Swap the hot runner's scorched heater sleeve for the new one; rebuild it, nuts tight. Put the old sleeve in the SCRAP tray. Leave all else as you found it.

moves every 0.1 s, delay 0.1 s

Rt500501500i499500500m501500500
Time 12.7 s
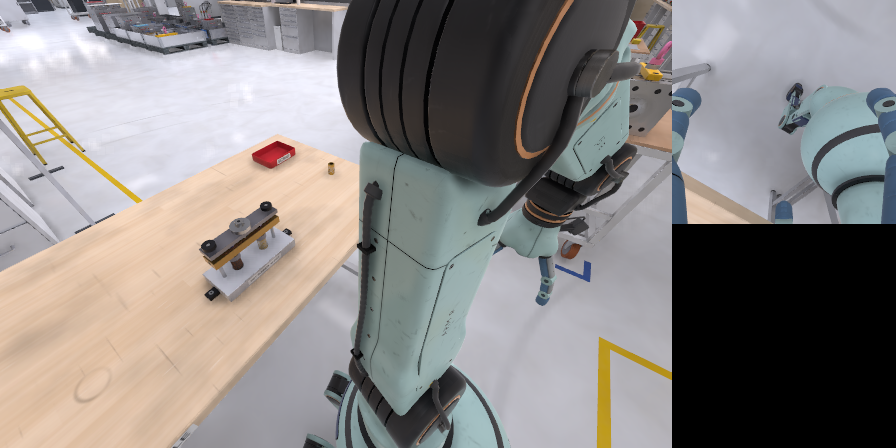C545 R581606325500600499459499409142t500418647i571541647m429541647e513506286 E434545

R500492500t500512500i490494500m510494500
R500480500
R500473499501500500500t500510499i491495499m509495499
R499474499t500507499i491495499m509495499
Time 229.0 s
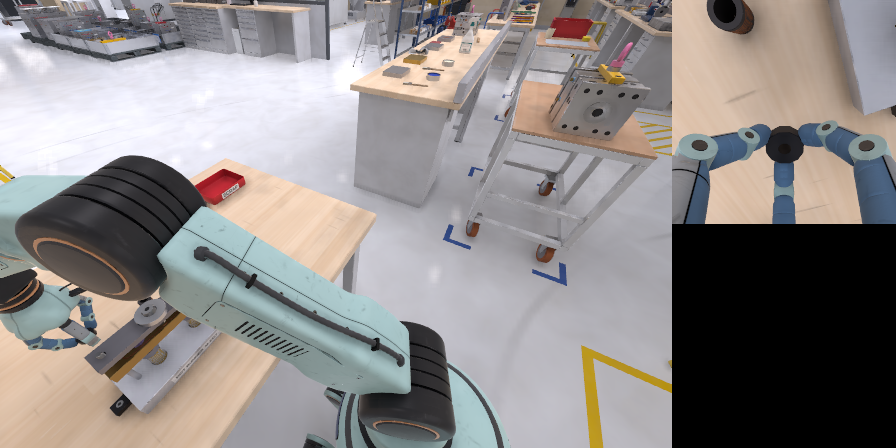C545 R370624301500600500524500403025t500479646i519511645m483510646e452536289 E434545

R521448490500467500500t500510496
R526452487500467500500
R529454485500467500500
R532459483500467500500
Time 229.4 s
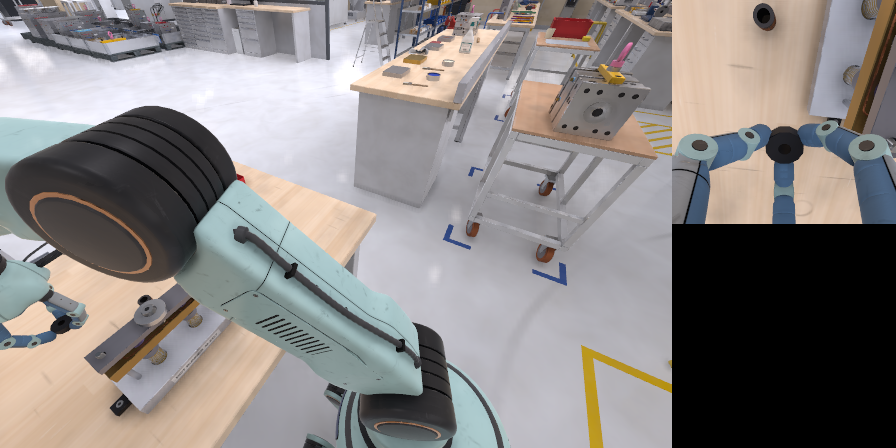C545 R380602296499600500568500427025t500480646i518511645m483510646e465523286 E434545

R539475480500468499500
R543491478500471499500
R535499482500478499500
R523501488500485499500
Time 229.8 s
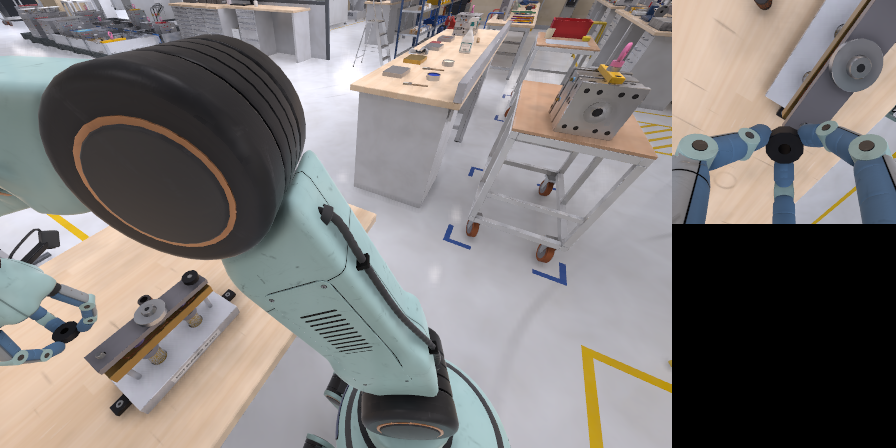C545 R396596288500600500592500461025t500480646i518511645m483510646e481514282 E434545

R511501494500492500500
hold
hold
hold
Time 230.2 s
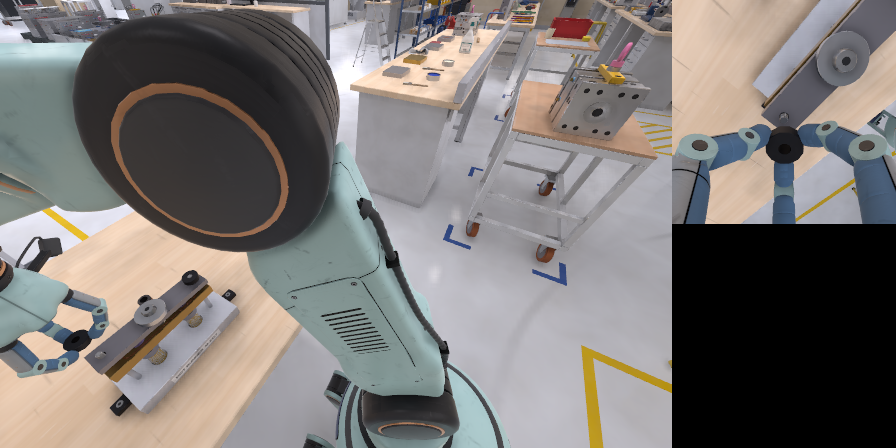C545 R399596286499600500595501468025t500480646i518511645m483510646e484512282 E434545

R499509499
R499517499
R499521499
R500521500
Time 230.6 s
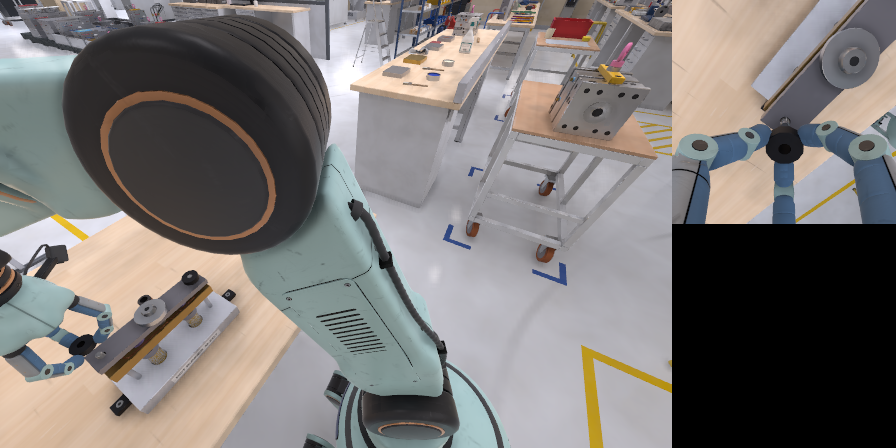C545 R399601286500600500595500467025t500480646i518511645m483510646e483513282 E434545

R500517500
R500511500
R500508500
R500507500
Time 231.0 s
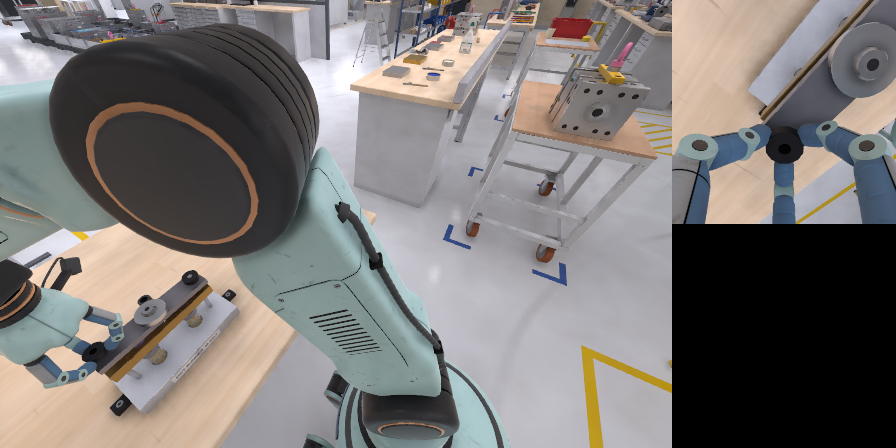C545 R399608286500600500594500467025t500480646i518511645m483510646e480514282 E434545

R500504500
hold
hold
hold
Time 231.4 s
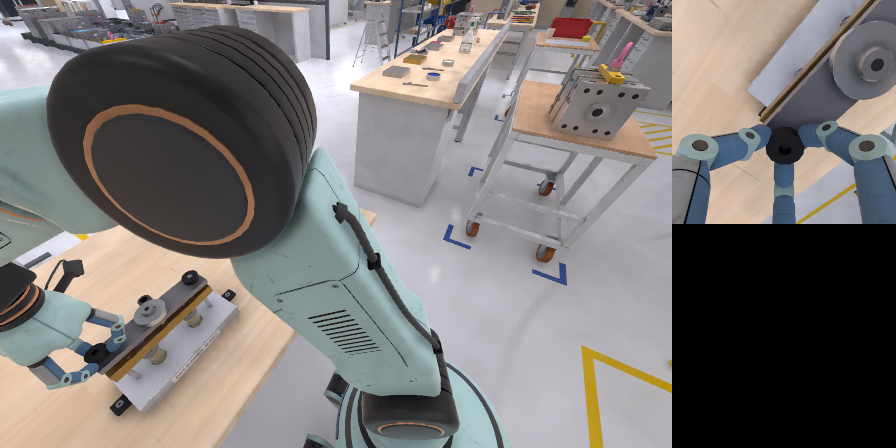C545 R399608286499600500594501467025t500480646i518511645m483510646e480514282 E434545

hold
hold
R500502500500504499500t500512494i485490492m516491491
R500502500500508499500t500522489i474484483m527485482
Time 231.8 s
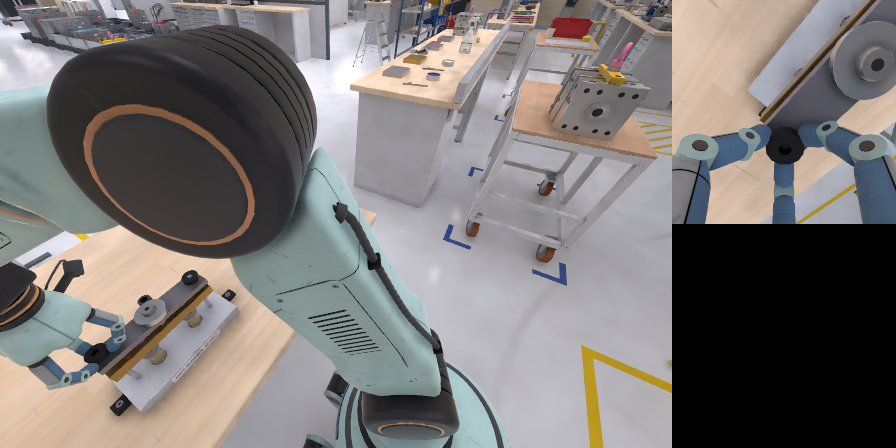C545 R399608286500600500594500467025t500480646i518511645m483510646e480514282 E434545

R500502500500513500500t500529482i465479473m535480472
R500502501500519500500t500530481i463479470m536479470
R500502501499528500500m535480471
R501502501499537500500t500529482m534480472
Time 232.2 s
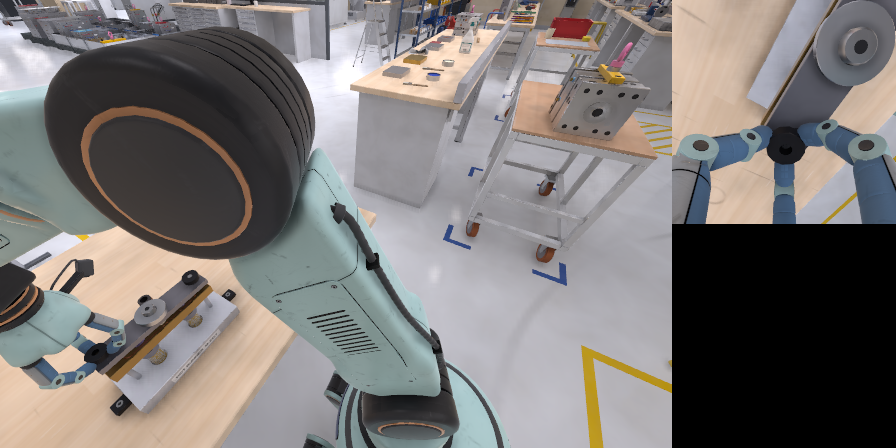C545 R399608286500600500584500445023t500481645i519510645m485509645e480514282 E434545

R501501500500547499500
R501501500500555499500
R501502500500558500500
R502502500500560500500
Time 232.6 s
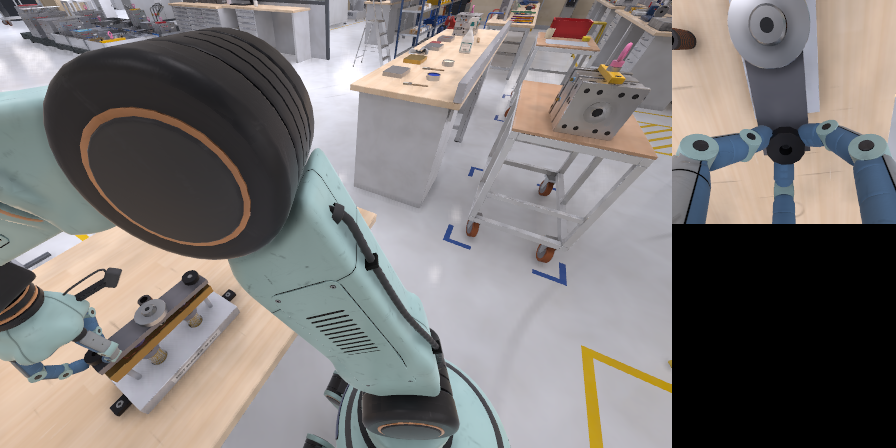C545 R399609286500600500517500401023t500481645i519511645m484509645e480514282 E434545

R501501499499561500500
R501501499499559499500t500529481i463479470m536481471
R501502499499559499500
R501502498500559500500
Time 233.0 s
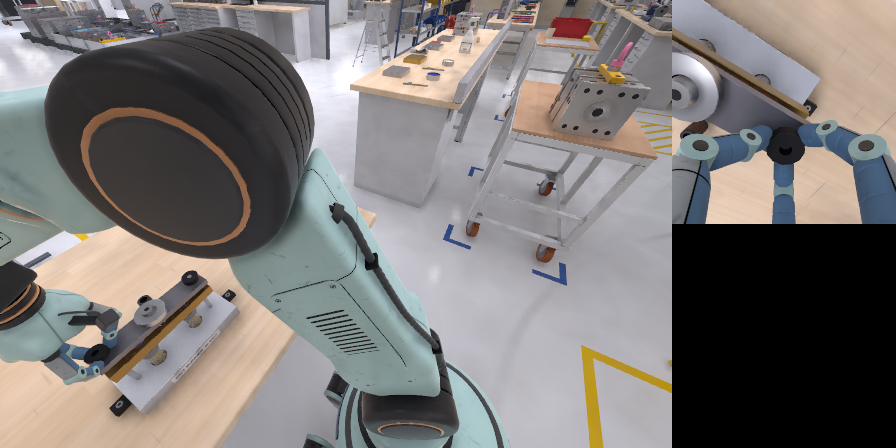C545 R399609286500600500434500425023t500481645i519511645m484509645e480514282 E434545

R501501498500560500500t500530481i462478469m536480470
R500501498499560500500t500530480i462478468m536480469
R500502497499559500500
R500501497500559500500
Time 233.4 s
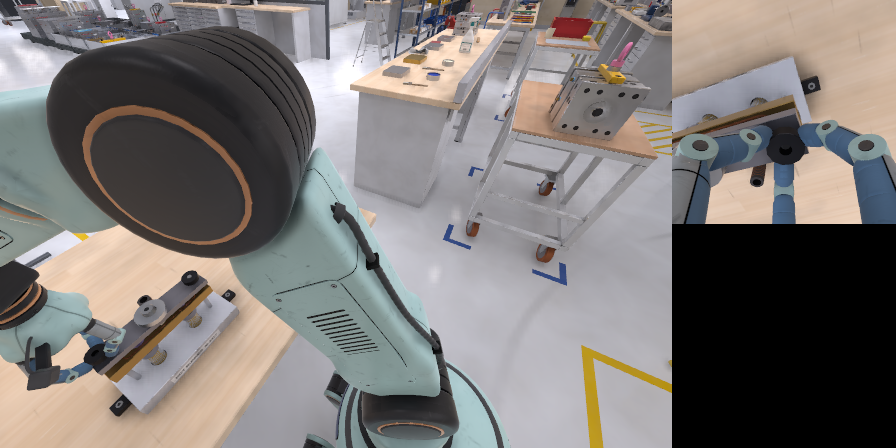C545 R399609286500600500400500503023t500481645i518511645m484509645e480514282 E434545

R499501497500560500500t500531480i461478467m537480469
R499501498499561500500i461477466m538479468
R498501498499559500500
R498501498500559500500
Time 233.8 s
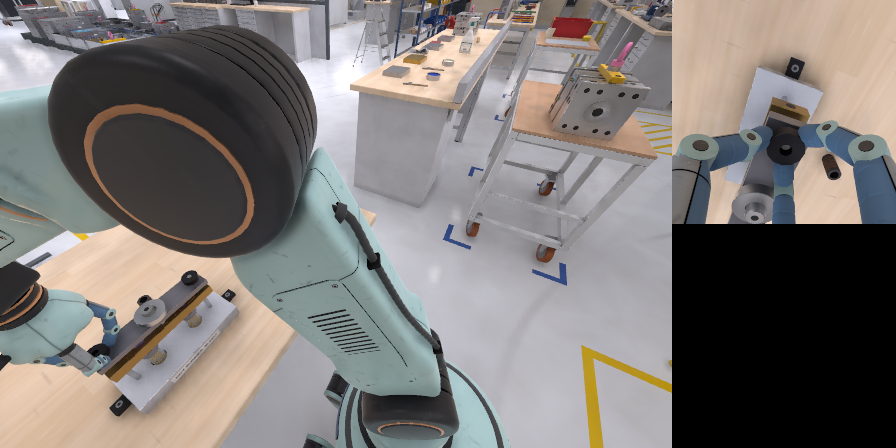C545 R400609286500600500439500579022t500481645i518511645m484509645e480514282 E434545

R498501499500560500500
R498501499499560500500i462478467m537480468
R498501500499561500500
R498501500500560500500t500530480m537481469
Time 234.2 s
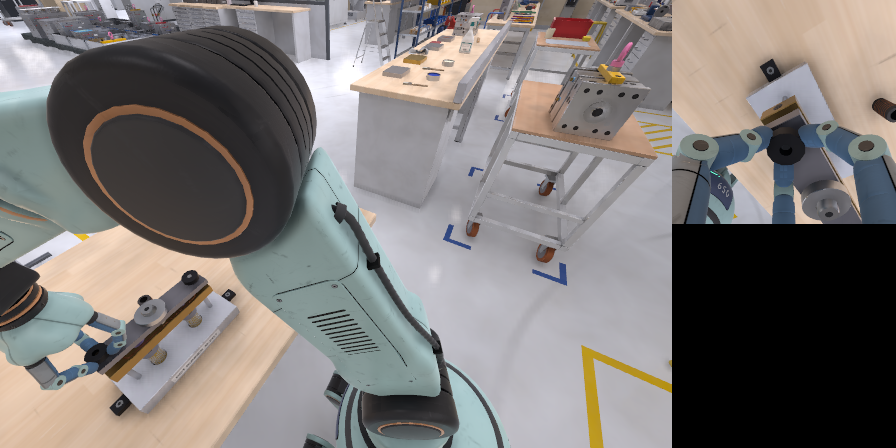C545 R400609286500600500511500599022t500482645i518511645m484509645e480514282 E434545

R498501500500560500500
R498501501500560500500
R499501502500557500500
R499501502500551500500
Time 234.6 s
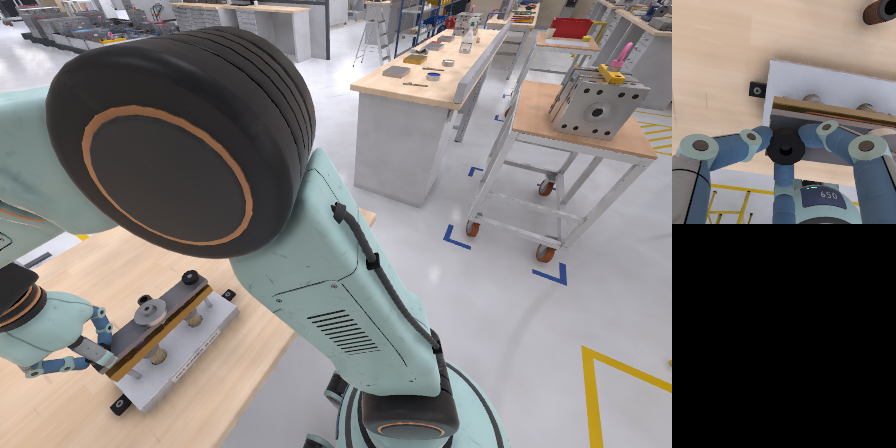C545 R399609286500600500584500555023t500482645i518511645m484509645e480514282 E434545

R499501502500532500500i461477466m538480468
hold
R500501502
hold
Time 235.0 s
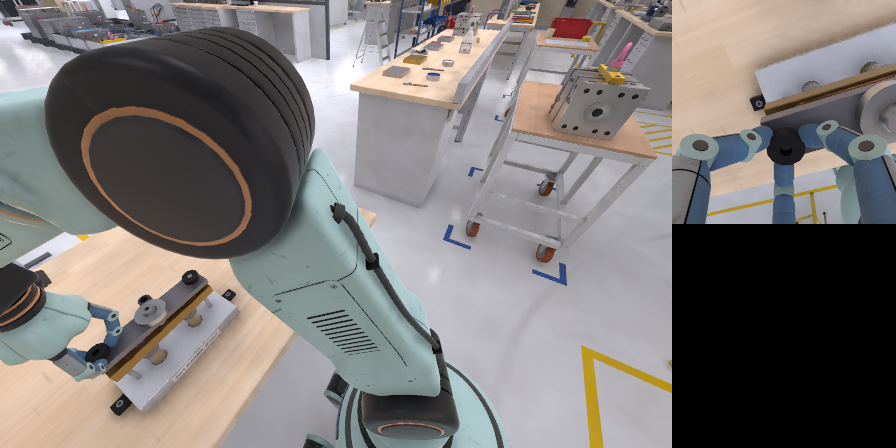C545 R399609286500600500598500520022t500482645i518511645m484509645e480514282 E434545

hold
R500500501
hold
hold
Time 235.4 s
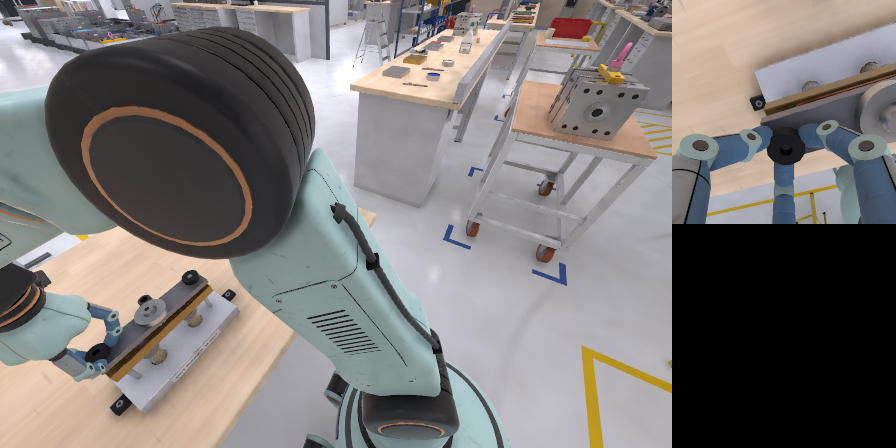C545 R399609285500600500598500520022t500482645i518511645m484509645e480514282 E434545

hold
R500500500
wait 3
R500501501500497500500t501526484i465480473m534483475
R500501502500492500500t500512495i483490492m516492492
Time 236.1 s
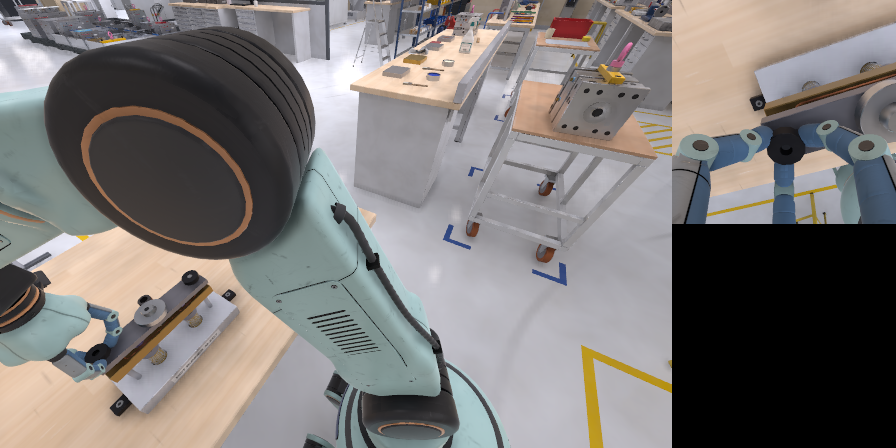C545 R399609285500600500598500520023t500482645i518511645m484509645e480514282 E434545

R500501502500486500500t500499500i501500500m500501500
R500502502500480500500t500497500i502501500m499501500
R500502501500472500500t500496500i504502500m498502500
R500501501500464500500t500492500i507503500m494505500
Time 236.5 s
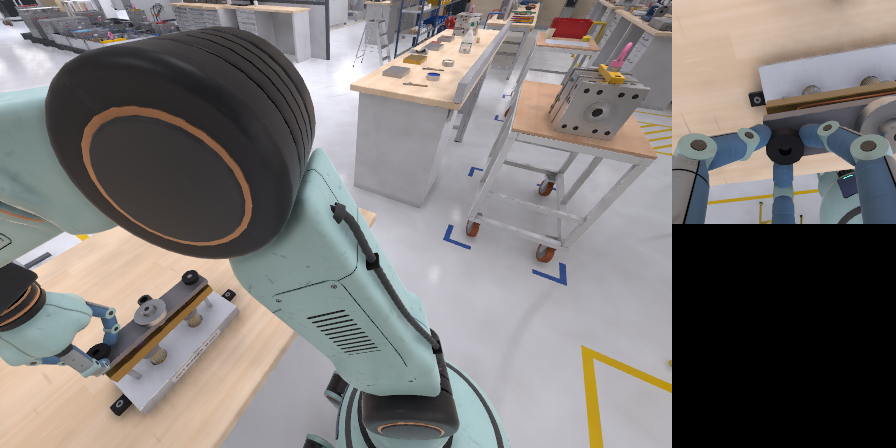C545 R399609286500600500590500543028t500478645i520512645m481510646e480514282 E434545

R500501501500453500500t500492501i507503501m492507501
R500500500500445500500i504502501m491507501
R500500500500441500500m493506501
R500500500500441501500m495504501
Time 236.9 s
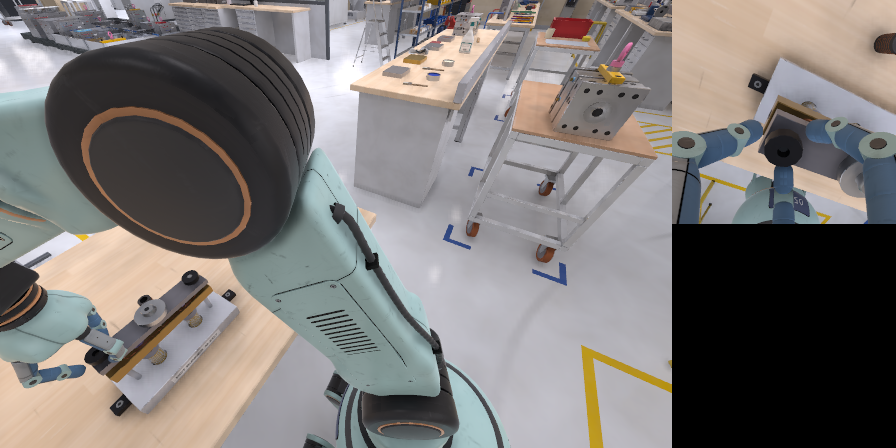C545 R399609286500600500538500592044t500470646i526515646m473515646e480514282 E434545

R500500500500440501500
R500500500500440500500m499502501
R499500500500440500500
R499500500500439500500m501500500
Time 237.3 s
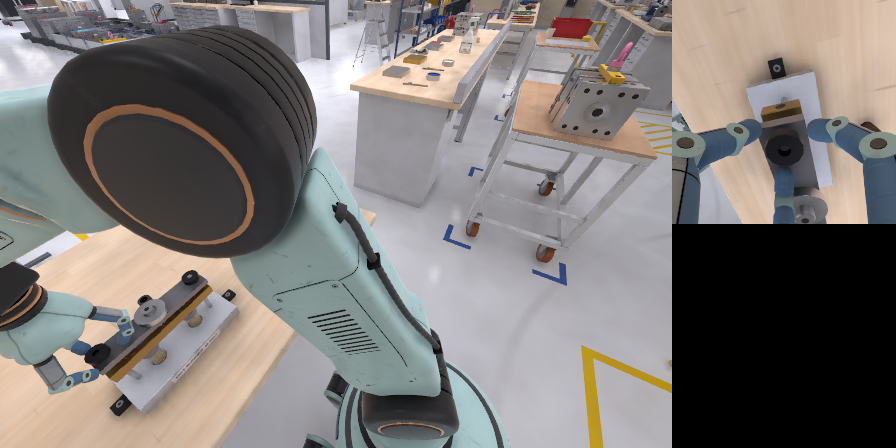C545 R399609286500600500452500588048t500470646i526516646m470518647e480514282 E434545

R500500500500441500500m502499500
R500500500500441500500m503499500
R500500500500440500500m503498500
R500500500500440500500
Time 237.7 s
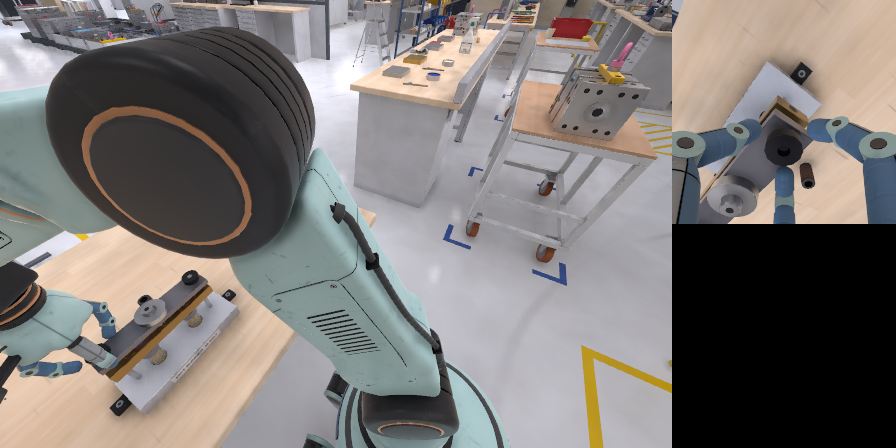C545 R399609286500600500404500529046t500470646i526516646m471517647e480514282 E434545

R500500500500439500500
R500500500500440501500
R500500500500441501500
R500499500501441500500
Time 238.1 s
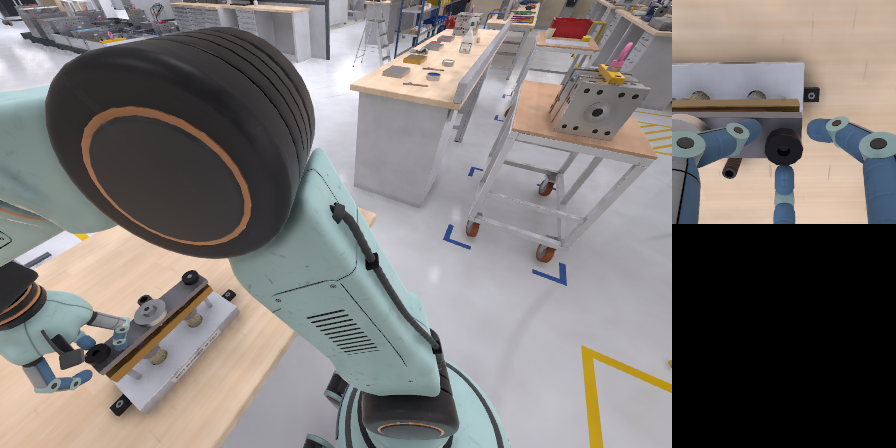C545 R399609286500600500425500434045t500470646i526516646m473516647e480514282 E434545

R500499500501441500500
R500500500500440500500
R500500500500441500500
R500500500500440500500
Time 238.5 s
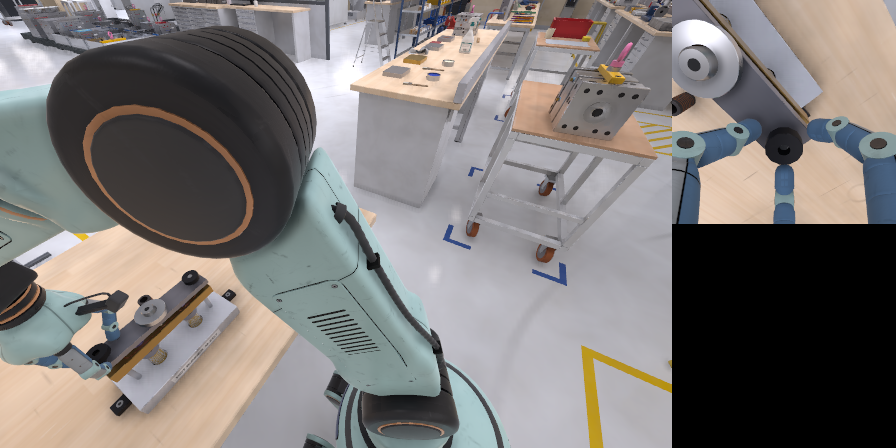C545 R399608286500600500503500400045t500470646i526516646m473516647e480514282 E434545

R500499499500439500500
R500499500500441501500
R500500500500442501500
R500500500501450500500
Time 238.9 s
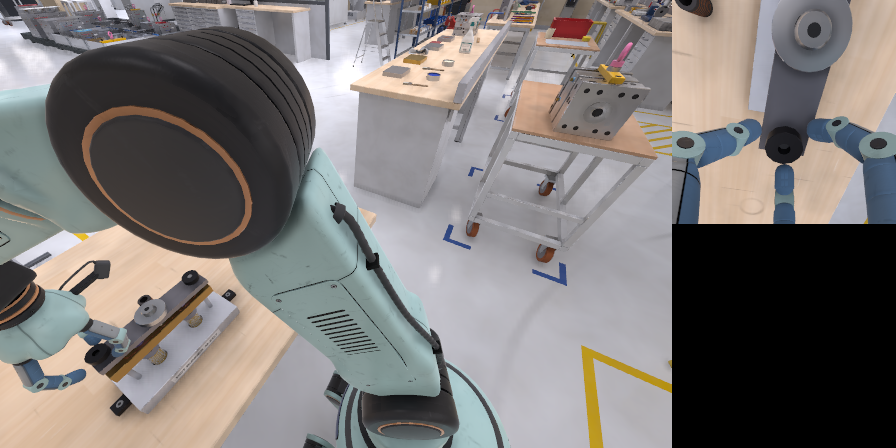C545 R399608286500600500580500440045t500470646i526516646m473516647e480514282 E434545

R500500500501468500500
R500500500500489500500
hold
hold
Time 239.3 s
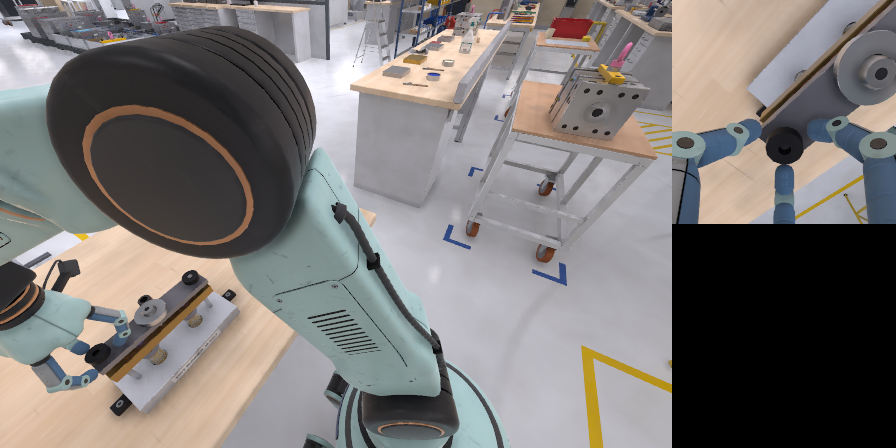C545 R399608286500600500597500474045t500470646i526516646m473516647e480514282 E434545

R500500500500504500500t500505500i496497500m505497500
R500500500500508500500t500503500i496497499m505497499
R500500500500514500500t500516494i480488491m520488490
R500500500500520500500t500504500i497498500m504497500
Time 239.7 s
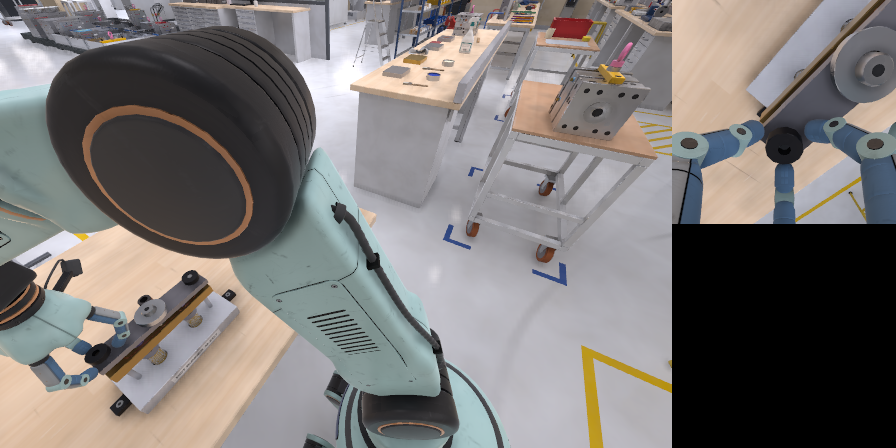C545 R399608286500600500594500466036t500474646i522513646m478513646e480514282 E434545

R500500500500528500500t500501502i504502502m496502502
R500500500500536500500t500507498i489495496m511493496
R500500500500547500500t500523487i470484480m529483479
R500500500500555500500t500534476i459477463m540477463
